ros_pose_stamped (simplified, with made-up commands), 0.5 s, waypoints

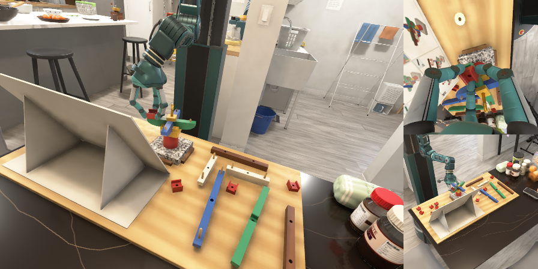R 390 22 143, 3 8 -100, -65 75 4, 26, tips 0 -22 152, 16 9 151, -20 12 151. Base. Camera 888 321 444, -82 -21 -54, -32 94 12
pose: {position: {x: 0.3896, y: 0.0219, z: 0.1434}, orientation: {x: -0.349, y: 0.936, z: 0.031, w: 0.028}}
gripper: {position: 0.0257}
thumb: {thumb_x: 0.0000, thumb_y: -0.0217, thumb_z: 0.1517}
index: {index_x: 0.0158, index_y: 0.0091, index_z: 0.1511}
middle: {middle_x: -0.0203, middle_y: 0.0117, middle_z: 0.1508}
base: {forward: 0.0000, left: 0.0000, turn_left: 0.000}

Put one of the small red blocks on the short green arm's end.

pose: {position: {x: 0.3790, y: 0.0236, z: 0.1456}, orientation: {x: -0.278, y: 0.960, z: 0.001, w: 0.019}}
gripper: {position: 0.0105}
thumb: {thumb_x: -0.0005, thumb_y: -0.0121, thumb_z: 0.1479}
index: {index_x: 0.0148, index_y: 0.0066, index_z: 0.1501}
middle: {middle_x: -0.0108, middle_y: 0.0010, middle_z: 0.1459}
base: {forward: 0.0001, left: 0.0000, turn_left: 0.000}
